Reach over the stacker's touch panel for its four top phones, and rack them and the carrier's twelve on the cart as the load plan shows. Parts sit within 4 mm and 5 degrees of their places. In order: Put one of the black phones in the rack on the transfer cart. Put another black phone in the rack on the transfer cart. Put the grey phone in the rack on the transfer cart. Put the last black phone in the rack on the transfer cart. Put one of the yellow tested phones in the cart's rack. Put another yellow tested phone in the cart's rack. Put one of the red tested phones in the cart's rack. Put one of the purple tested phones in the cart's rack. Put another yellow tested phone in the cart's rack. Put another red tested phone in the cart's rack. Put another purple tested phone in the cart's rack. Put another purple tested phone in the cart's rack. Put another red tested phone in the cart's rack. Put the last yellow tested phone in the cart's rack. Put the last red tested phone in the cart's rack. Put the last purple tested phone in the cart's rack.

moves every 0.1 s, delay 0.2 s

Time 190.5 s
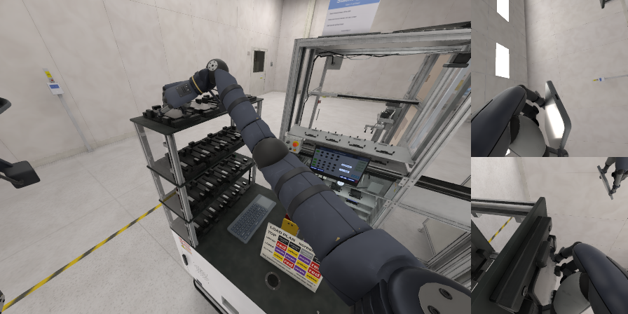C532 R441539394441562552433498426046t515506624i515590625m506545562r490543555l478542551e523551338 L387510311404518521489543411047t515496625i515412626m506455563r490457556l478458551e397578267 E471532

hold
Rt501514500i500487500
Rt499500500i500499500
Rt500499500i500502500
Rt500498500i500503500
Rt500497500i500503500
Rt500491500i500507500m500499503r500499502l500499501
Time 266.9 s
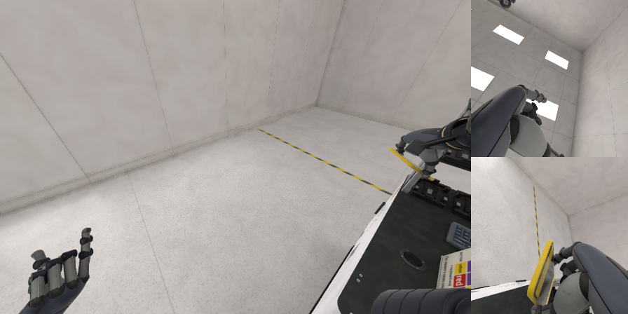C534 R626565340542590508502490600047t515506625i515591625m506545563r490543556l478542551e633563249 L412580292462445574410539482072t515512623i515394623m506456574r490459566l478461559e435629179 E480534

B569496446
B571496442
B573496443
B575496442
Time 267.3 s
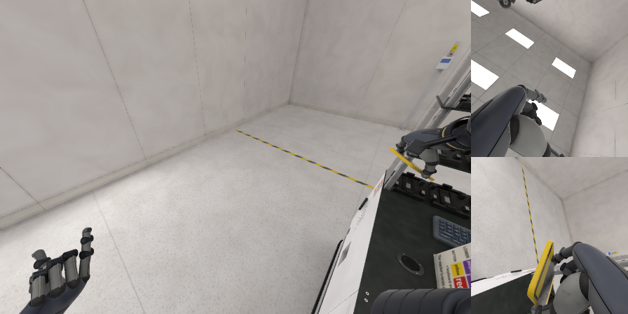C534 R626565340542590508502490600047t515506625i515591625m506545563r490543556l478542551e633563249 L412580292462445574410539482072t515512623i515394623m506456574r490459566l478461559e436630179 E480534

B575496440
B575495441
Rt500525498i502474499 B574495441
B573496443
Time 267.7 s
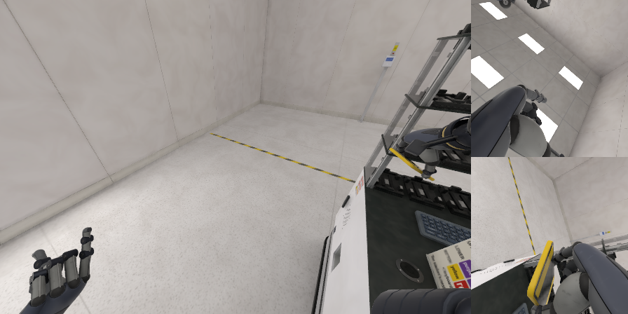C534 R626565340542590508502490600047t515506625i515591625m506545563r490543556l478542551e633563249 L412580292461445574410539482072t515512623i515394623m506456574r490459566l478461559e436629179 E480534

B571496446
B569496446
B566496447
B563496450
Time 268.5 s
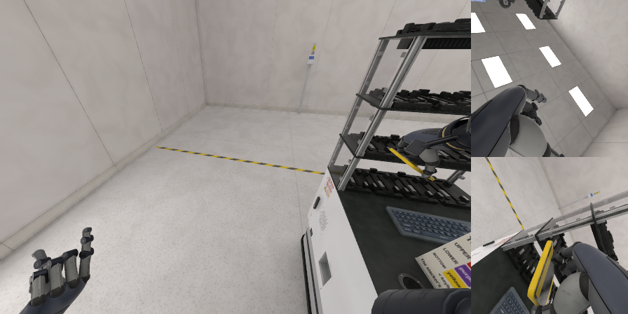C534 R626565340542590508502490600047t515506625i515591626m506545563r490543556l478542551e633563249 L412580292462445574410539482072t515512623i515394623m506456574r490459566l478461559e435630178 E480534

B542498469
R500499499 L500499498 B536498473
B530499477
B525499484
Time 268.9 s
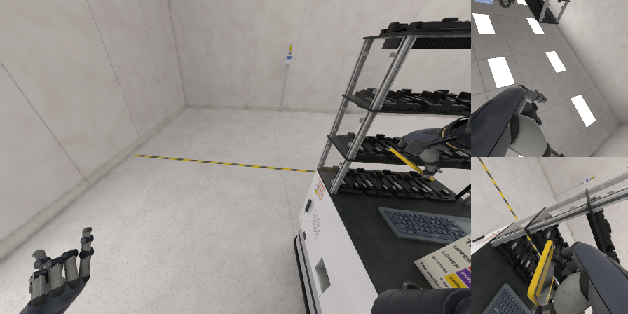C534 R626565340542590508502491600047t515506625i515591626m506545563r490543556l478542551e633563249 L412580292462445574410539482072t515512623i515394623m506456574r490459566l478461559e435629178 E480534

R499499499 L500500497 B519499488
B512499492
B506499496
hold
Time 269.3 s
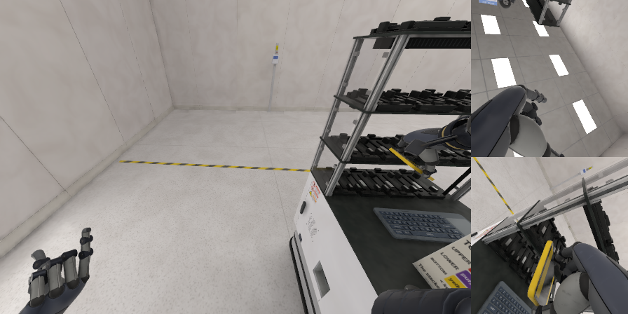C534 R626565340542590508502491600047t515506625i515591626m506545563r490543556l478542551e633563249 L412580292462445574410539482072t515512623i515394623m506456574r490459566l478461559e435629178 E480534

hold
Rt502526497
hold
hold
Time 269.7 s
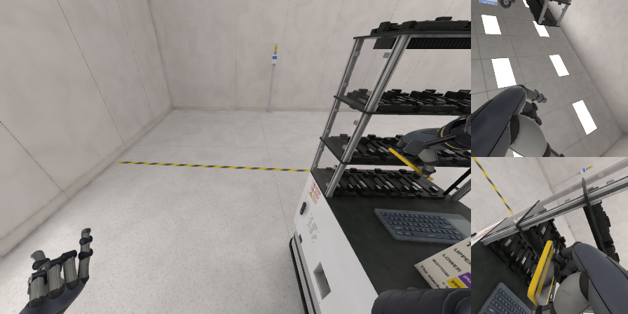C534 R626565340542590508502490600047t515506625i515591626m506545563r490543556l478542551e633563249 L412580292462445574410539482072t515512623i515394623m506456574r490459566l478461559e435629178 E480534

hold
hold
hold
hold
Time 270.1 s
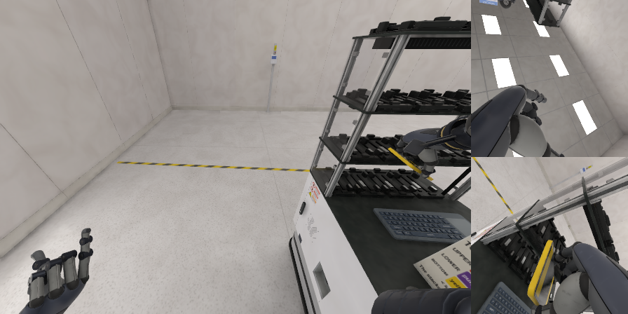C534 R626565340542590508502491600047t515506624i515591626m506545563r490543556l478542551e633563249 L412580292462445574410539482072t515512623i515394623m506456574r490459566l478461559e435629178 E480534

B500500500
hold
R496504503502497497500
R492510508504492494500
R489515511505488491500
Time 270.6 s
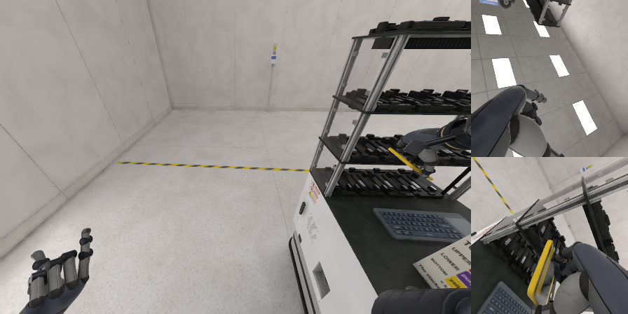C534 R626565340542590508502490600047t516506624i515591626m506545563r490543556l478542551e633563249 L412580292462445574410539482072t515512623i515394623m506456574r490459566l478461559e435629178 E480534

R488518513506486489500
R488521513506486489500
R489522512506485489500
R491524511506484490500e497507485
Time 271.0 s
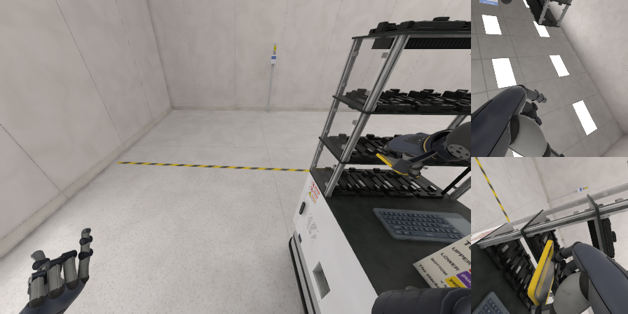C534 R622571345551584521486484598047t516506624i515591626m506545563r490543556l478542551e632564245 L412580292462445574410539482072t515512623i515394623m506456574r490459566l478461559e435629178 E480534

R493526510506483491500e496509484
R495528509505482492500
R497529508505482493500
R499531508504482494500
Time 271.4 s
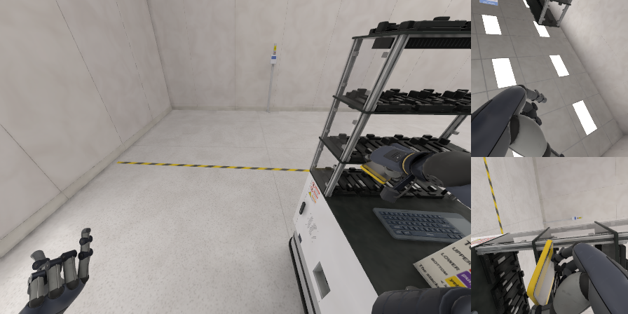C534 R618581351556573540461481590047t516506624i515591626m506545563r490543556l478542551e631566239 L412580292462445574410539482072t515512623i515394623m506456574r490459566l478461559e435629178 E480534

R500532507503482494500
R502534507502482494500
R502534506502481494500
R503531505501483495500
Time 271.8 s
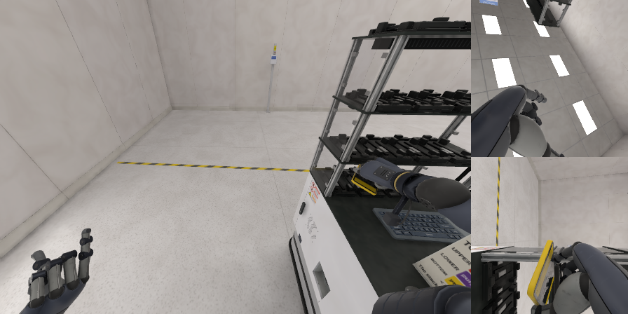C534 R617594356550565558437482575047t516506624i515591626m506545563r490543556l478542551e630564234 L412580292462445574410539482072t515512623i515394623m506456574r490459566l478461559e435629178 E480534

R504526505501486496500t500525498
R504524505500487496500
R505528505499485495500
R506533505499483495500
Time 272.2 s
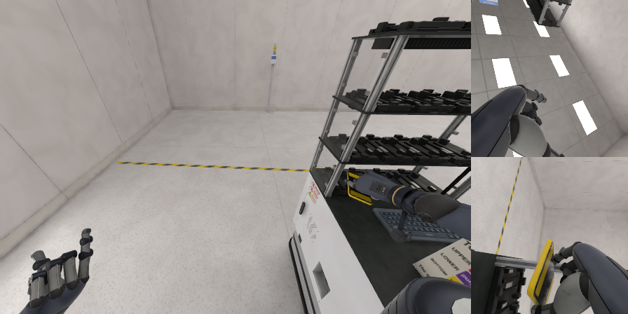C534 R618608358539560570419486557047t516506624i515591626m506545563r490543556l478542551e632550240 L412580292462445574410539482072t515512623i515394623m506456574r490459566l478461559e435629178 E480534

R507537508498482495500
R508537512497483495500
R507533523497485496500
R505526536498487496500
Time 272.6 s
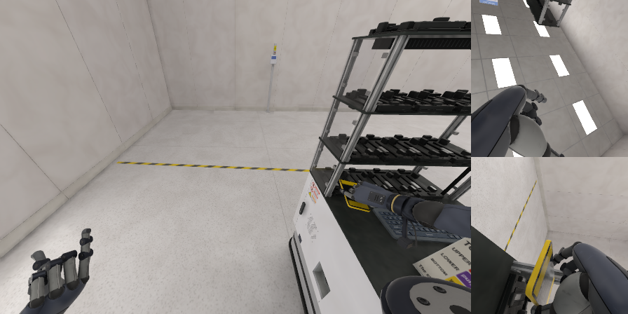C534 R621621361526559577407494536047t516505625i515590626m506545563r490543556l478542551e632540258 L412580292461445574410539482072t515512623i515394623m506456574r490459566l478461559e436629178 E480534

R502517544499492497500
R500509546500496499500t497526498i502477498
R498502547
R500498555t500529498i500478498
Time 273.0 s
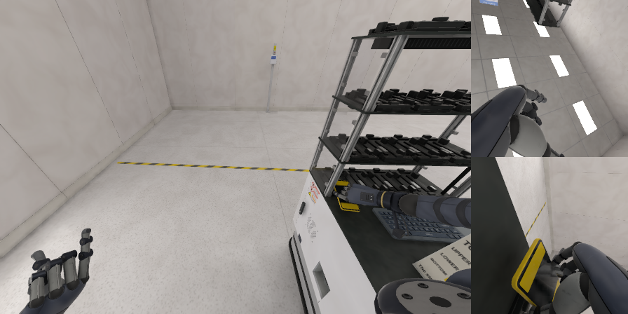C534 R623633375515560578402500519048t518503625i515588626m506545563r490543556l478542551e629550276 L412580292462445574410539482072t515512623i515394623m506456574r490459566l478461559e435629178 E480534

R505502568 L499502507
R500509510498500500500 L500504514 B500500500
R500507509499500500500
hold
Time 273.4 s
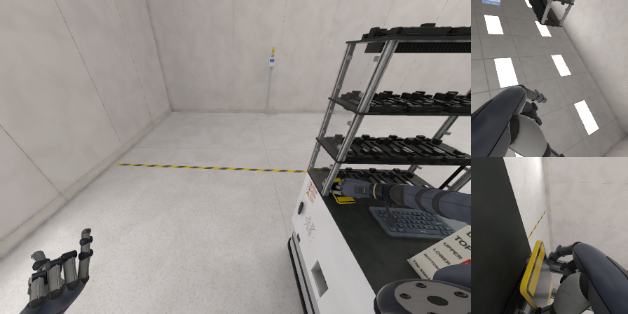C534 R623633384508562578401499511049t515502624i524586625m506545563r490543556l478542551e628557287 L412580292462444573410539482072t515512623i515394623m506456574r490459566l478461559e436630182 E480534

L500500501
hold
R498500512
R499500510
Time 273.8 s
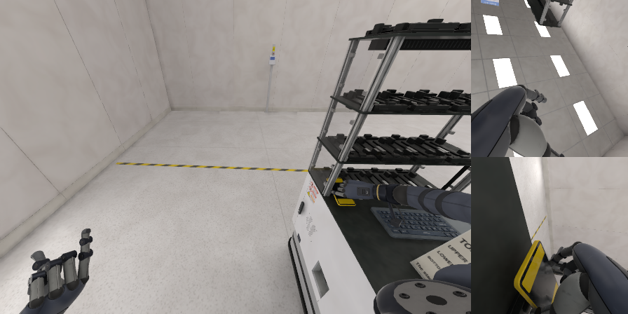C534 R624635381505564577400499507048t516502624i519586626m506545563r490543556l478542551e627557284 L412580292462445574410539482072t515512623i515394623m506456574r490459566l478461559e435629180 E480534

hold
R499500508
hold
R500499507
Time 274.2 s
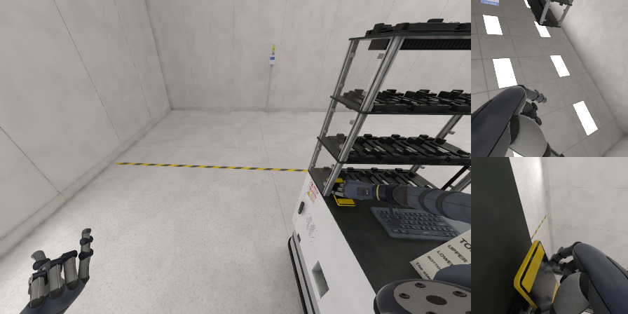C534 R624635380505563577400499508048t516502624i519586626m506545563r490543556l478542551e628557284 L412580292462445574410539482072t515512623i515394623m506456574r490459566l478461559e435629179 E480534

R500499506
R500499505
R500498504
R500498504
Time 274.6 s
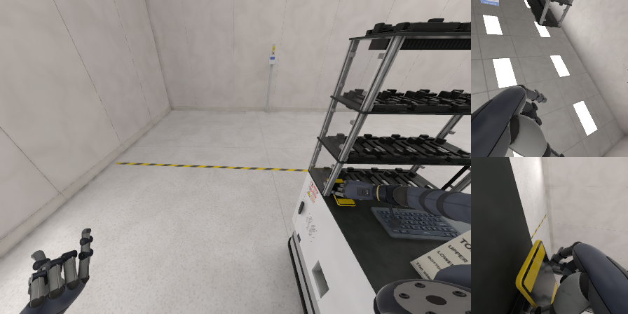C534 R624635380506563577400499508048t516503624i518587626m506545563r490543556l478542551e628556283 L412580292462445574410539482072t515512623i515394623m506456574r490459566l478461559e435629179 E480534

R500498504
Rt500527498
hold
hold
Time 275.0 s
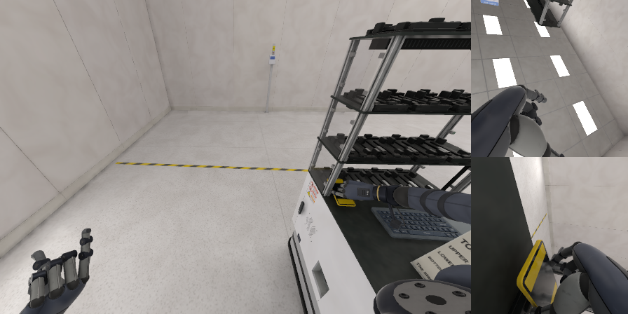C534 R624635379507563577400499509048t516503624i517587626m506545563r490543556l478542551e628556282 L412580292462445574410539482072t515512623i515394623m506456574r490459566l478461559e435629179 E480534

hold
hold
hold
hold
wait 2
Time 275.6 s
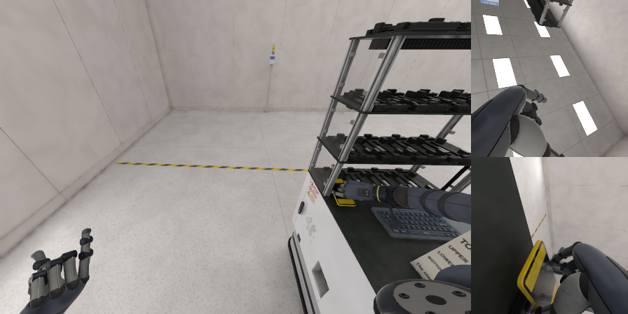C534 R624635379507563577400499509048t515503624i517587626m506545563r490543556l478542551e628556282 L412580292462445574410539482072t515512623i515394623m506456574r490459566l478461559e436629179 E480534

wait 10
Rt499526498
hold
hold
hold
hold
hold
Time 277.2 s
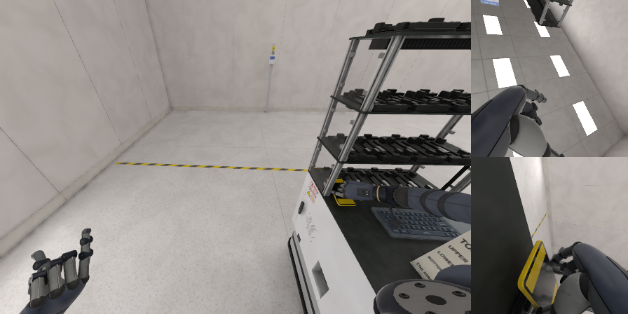C534 R624635379507563577400499509048t513504624i517588626m506545563r490543556l478542551e628556282 L412580292462445574410539482072t515512623i515394623m506456574r490459566l478461559e435629179 E480534

Rt502526498
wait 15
Rt503526498
hold
hold
hold
hold
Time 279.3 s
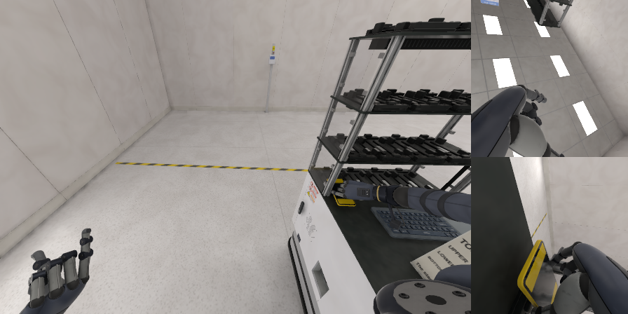C534 R624635379507563577400499509048t515504624i517588626m506545563r490543556l478542551e628556282 L412580292462445574410539482072t515512623i515394623m506456574r490459566l478461559e435629179 E480534

hold
hold
hold
hold
hold
hold
Rt500526498
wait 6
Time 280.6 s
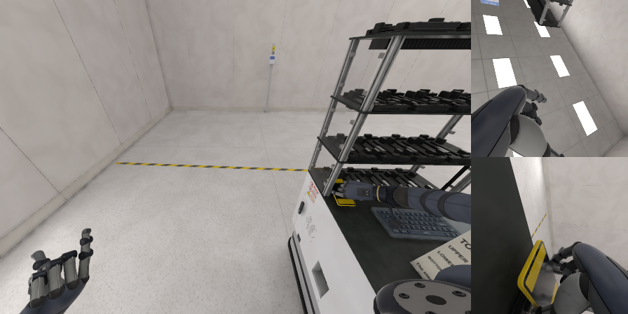C534 R624635379507563577400499509048t515504624i517588626m506545563r490543556l478542551e628556282 L412580292462445574410539482072t515512623i515394623m506456574r490459566l478461559e435629179 E480534

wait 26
R508496501501504500500
R516494500502506499500
R523493505503508498500
R523495513503508499500t500525498i501475498
R517497524503506499500
R509498533
